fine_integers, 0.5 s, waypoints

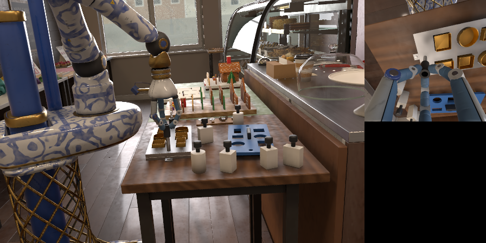R 222 -230 111, 0 -1 -100, 94 35 0, 16, tips 0 -16 146, 13 7 146, -14 8 146. Base. Camera -184 -1176 411, 42 86 -27, 89 -46 -7
22228,-23038,11061,17896,25702,-115,1578,0,-1598,14629,1345,729,14596,-1448,768,14576,0,0,0

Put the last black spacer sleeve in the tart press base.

22274,-22962,6816,17878,25695,-122,110,0,-534,14106,211,-106,13898,-241,25,13896,9,-9,3
